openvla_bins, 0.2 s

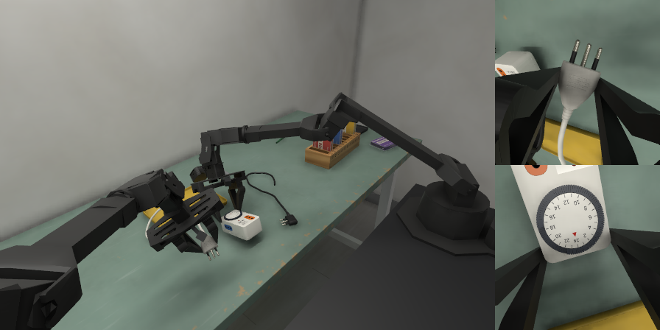R -50 129 805, 23 97 2, -75 19 -64, 56. L -85 162 646, 35 64 68, -83 55 -9, 31. Camera 532, -5 -88 -48

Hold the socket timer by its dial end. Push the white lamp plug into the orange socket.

128 128 128 128 128 128 180 130 120 131 151 143 133 102
